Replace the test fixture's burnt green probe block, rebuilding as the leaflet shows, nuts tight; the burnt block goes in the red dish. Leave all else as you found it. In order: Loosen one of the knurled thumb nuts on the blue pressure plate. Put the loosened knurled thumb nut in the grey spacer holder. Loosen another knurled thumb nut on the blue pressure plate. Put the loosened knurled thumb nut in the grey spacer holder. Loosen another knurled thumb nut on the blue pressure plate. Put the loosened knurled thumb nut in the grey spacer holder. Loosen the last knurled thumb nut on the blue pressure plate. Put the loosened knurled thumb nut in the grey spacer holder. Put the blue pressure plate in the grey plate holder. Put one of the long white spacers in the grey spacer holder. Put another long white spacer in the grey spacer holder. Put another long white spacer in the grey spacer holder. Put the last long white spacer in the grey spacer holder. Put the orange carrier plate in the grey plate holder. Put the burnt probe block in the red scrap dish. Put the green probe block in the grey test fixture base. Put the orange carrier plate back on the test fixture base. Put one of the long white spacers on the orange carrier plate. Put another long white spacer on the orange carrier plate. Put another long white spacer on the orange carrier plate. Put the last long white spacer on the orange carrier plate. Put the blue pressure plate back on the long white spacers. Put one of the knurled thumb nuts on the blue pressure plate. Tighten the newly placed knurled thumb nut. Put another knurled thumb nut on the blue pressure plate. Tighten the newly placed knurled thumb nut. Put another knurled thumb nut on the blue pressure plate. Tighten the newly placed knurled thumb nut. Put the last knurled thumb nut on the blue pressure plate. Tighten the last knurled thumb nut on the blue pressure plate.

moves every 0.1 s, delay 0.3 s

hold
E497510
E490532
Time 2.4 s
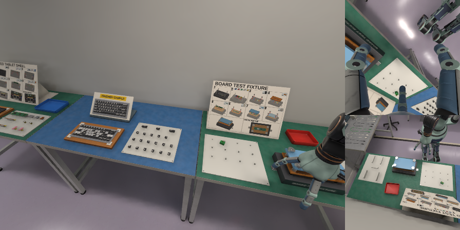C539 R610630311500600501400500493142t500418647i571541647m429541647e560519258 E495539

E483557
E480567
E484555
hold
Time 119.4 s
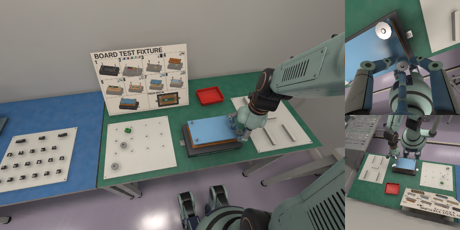C556 R565632316500600500563500422036t500474646i523513647m477513646e548508257 E490556

hold
hold
hold
hold
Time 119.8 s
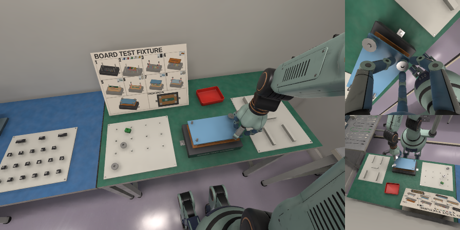C556 R565632316500600500527500404036t500474646i523513647m477513646e548508257 E490556

R500501500
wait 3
Rt500505500i496498500m504498500
hold
Rt500505500i496498500
Rt500505500i496497500m504498500
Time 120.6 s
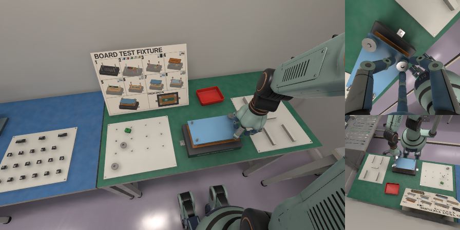C556 R565632316500600500527500404036t500474646i523513647m477513646e548509257 E490556

Rt500504500i496497500m504498500
Rt500499500i496498500m504498500
Rt500505498i495497498m505497498
Rt500513494i485491492m515491492
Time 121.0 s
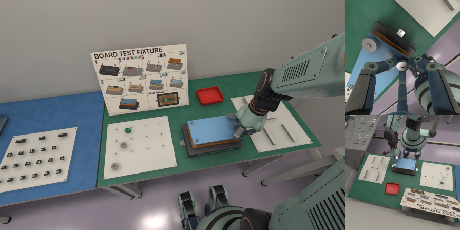C556 R565632316500600500527500404024t500480647i517510647m482510647e548509257 E490556

Rt500521489i477487484m523487484
Rt500521488i475486483m525486483
R500500500500487500500t500520489m524486484
R500499499500463500500i476487484
R500499499500447500500
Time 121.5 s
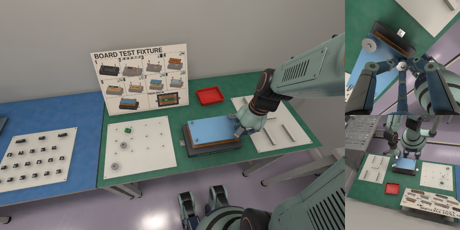C556 R565633316500600500527500404020t500482646i516509646m484509646e548509257 E490556

R500499499500441500500
R500499499500439500500
R500499499500440501500
R501499500500441501500
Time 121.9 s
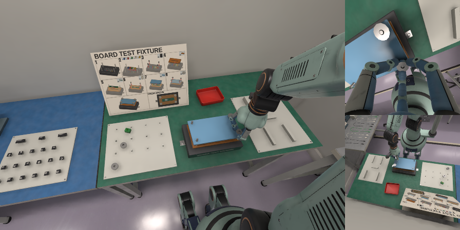C556 R565633316500600500576500434020t500482646i516508646m484509646e548509257 E490556

R501499500500440500500
R501499500500441500500
R501499500500441501500
R501499500500441501500
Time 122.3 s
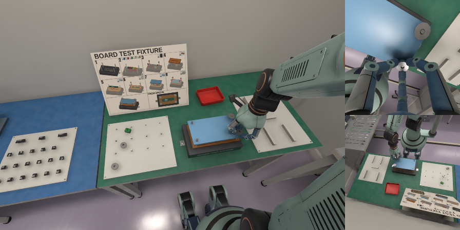C556 R565632316500600500598500519020t500482646i515508646m484509646e548509257 E490556

R501499500500440500500
R501499500500441500500
R501499501500441501500
R501499501500440501500
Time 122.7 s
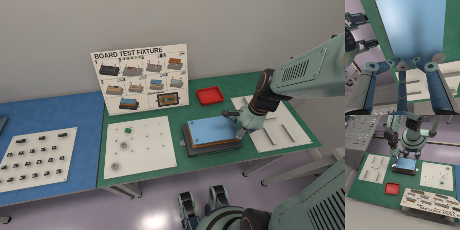C556 R564632316500600500547500588020t500482646i516508646m484509646e548508257 E490556

R501499501500440500500
R500499501500441500500
R500499501500441501500
R500499501500440501500
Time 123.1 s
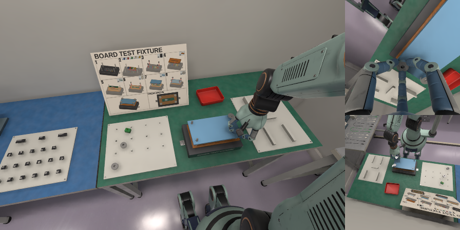C556 R565632316500600500450500587020t500482646i516509646m484509646e548508257 E490556

R500499501501440500500
R500498501501441500500
R500498500500441500500
R500498500500441500500
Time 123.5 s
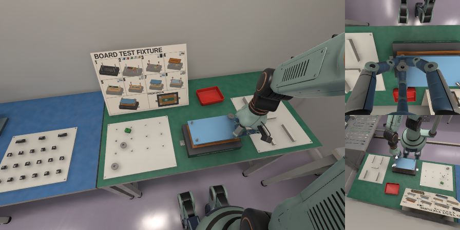C556 R565632316500600500403500526020t500482646i516508646m484510646e548509257 E490556

R500498500500441501500
R500498500500454500500t500519490i475489485m523484484
R500499500500478500500
R500500500
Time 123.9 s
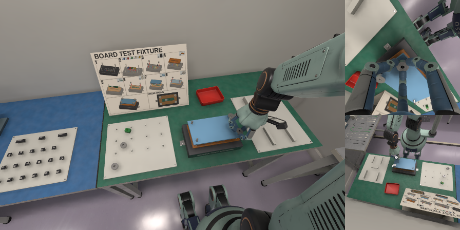C556 R565631316500600500427500432020t500482646i516507646m484510646e548508256 E490556

hold
R500500500500500500500
hold
hold
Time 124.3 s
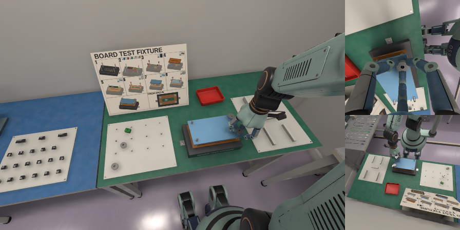C556 R565631316500600500441500419020t500482646i516508646m484509646e548508256 E490556

R500495500
R498489500500502500500
R487485500500509500500
R474484500500517500500i475490484
R458490500500525500500
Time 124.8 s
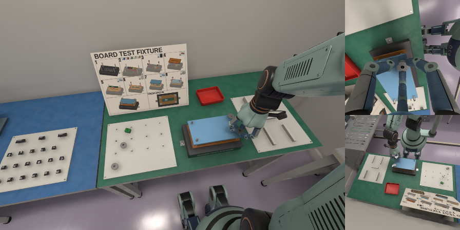C556 R564629316500600500440500420020t500482646i516508646m484509646e547508254 E490556

R445496500500531500500
R439499500499533500500
R439500500500533500500i477489485m524484483
R438501500500534501500
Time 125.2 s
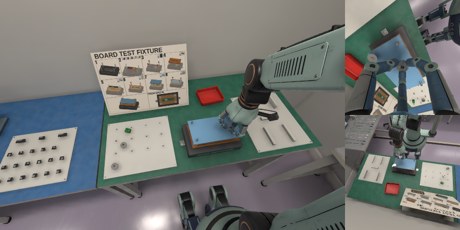C556 R547624316501600500416501445020t500482646i515509645m483509646e547507249 E490556

R438501500500534501500
R437500500500534501500
R437500500500534501500
R438502499500534501500
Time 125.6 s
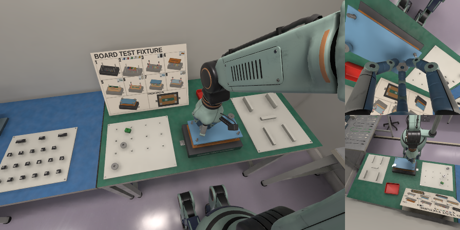C556 R520624316502600500400502493020t500482646i515509645m483509646e546508254 E490556

R438504500500534502500
R439508500500534502500
R440513500500534501500
R442522500500534501500i478489486m525485483
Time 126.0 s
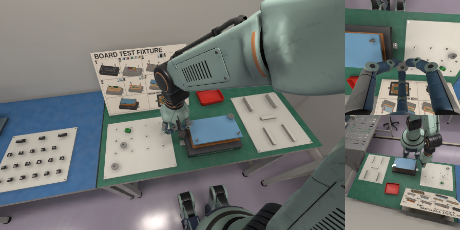C556 R497625316502600500407502537020t500482646i515509645m483509646e540510261 E490556

R448532500501534501500
R459543500501534501500
R471549500500532501500
R484545500500528501500
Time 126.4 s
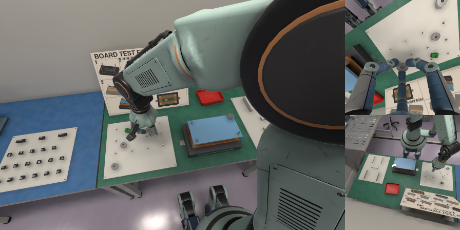C556 R469634317501600500443501582020t500482646i515509645m483509646e522519273 E490556

R493537500501522501500
R498524500501512501500
R500515500500504501500
R501508500
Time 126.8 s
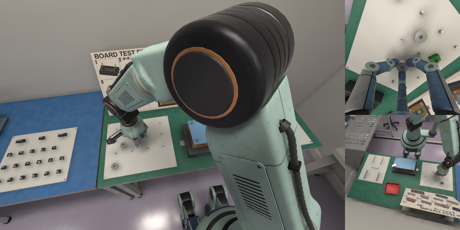C556 R460652317501600500480500598020t500482646i515509645m483509646e510529281 E490556

R501505500
Rt499519490m526485482
R500501500
hold
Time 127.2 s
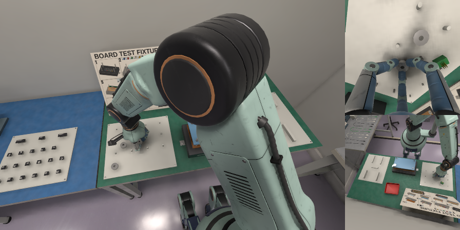C556 R460657317500600500484500599020t500482646i515509645m483509646e508531282 E490556

hold
R500501500500499500500t499514493i483492491m520488488
R500501500500498500500t500505498i494497497m507496497
R500500500500498500500t500499500i501500500m499500500
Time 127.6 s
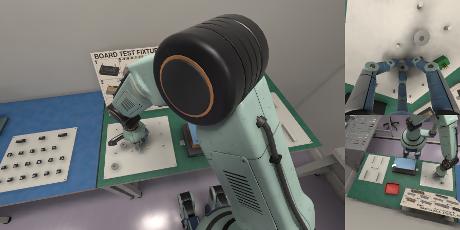C556 R460657317500600500484500599020t500482646i515508645m483509646e508531283 E490556

R500500500500498500500t500497500i502501500m497501500
R500500500500498500500t500495500i504502500m496502500
R500498500500498500500t500491500i508505500m493505500
R500491500
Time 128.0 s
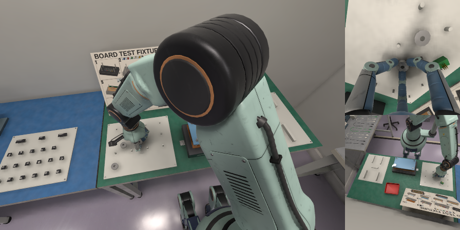C556 R460657317500600500481500598024t500480646i517510646m481510646e509531282 E490556

R500483500500501500500i505503501m496503501
R502474501500510500500
R505467502500522500500
R515459503500533500500
